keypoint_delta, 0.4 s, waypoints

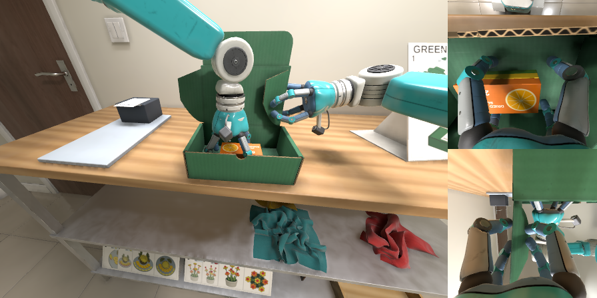R 126 109 376, -96 26 12, -27 -68 -69, 33, tips 0 -30 122, 15 0 120, 0 17 119, -29 0 122. L 15 220 319, 1 100 0, -79 1 -62, 100, tips 0 57 123, 57 0 123, 0 -57 123, -57 0 123. Base. Head 12 32. Camera 235, 0 53 85, 100 0 0

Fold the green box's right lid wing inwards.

R500501501498492493504507507t500505498i490500495m500493497r510500496 L501509498494499498502500503t500500500i502500501m500500500r504500502 B500500500
